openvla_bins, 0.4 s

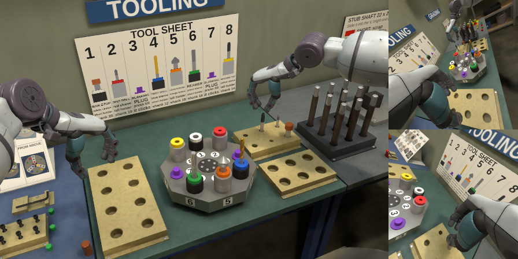R 232 -84 1116, -1 80 59, -78 -37 50, 19, tips 22 38 153, 34 77 154, 9 78 154. L -243 83 803, 3 82 58, -59 48 -65, 56, tips 21 -20 153, 34 -96 155, 9 -96 155. Base. Camera 766, -4 -82 -57

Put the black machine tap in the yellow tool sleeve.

146 127 176 130 128 127 40 128 128 128 128 128 128 128 128 128 128 128 128 128 128 128 120 128 128 128 128 128 128 128 128 128 128 128 128
